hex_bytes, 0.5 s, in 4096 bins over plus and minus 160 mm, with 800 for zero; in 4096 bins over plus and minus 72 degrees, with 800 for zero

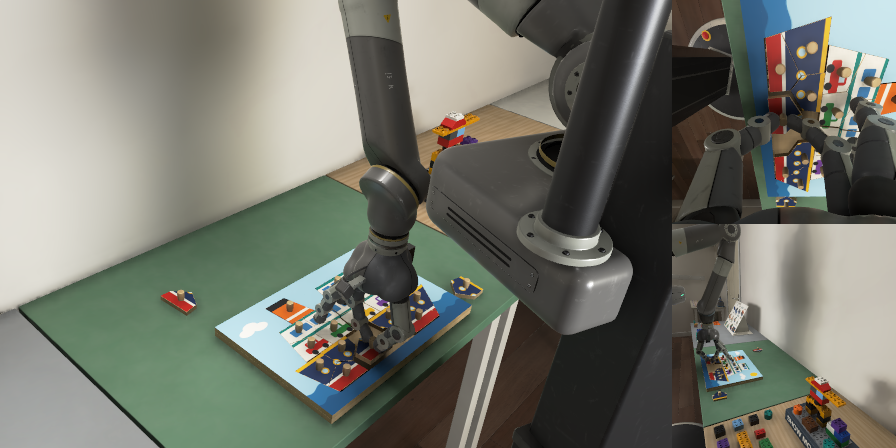R 124 721 844, 0 100 0, -70 0 72, 7, tips 0 -18 175, 30 95 177, 0 13 178, -30 106 172. Base. Camera 782, 4 52 85, 100 -9 0

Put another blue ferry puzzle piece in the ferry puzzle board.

7F280B86280080082AFFF800800800800800800800800800800800800800800800
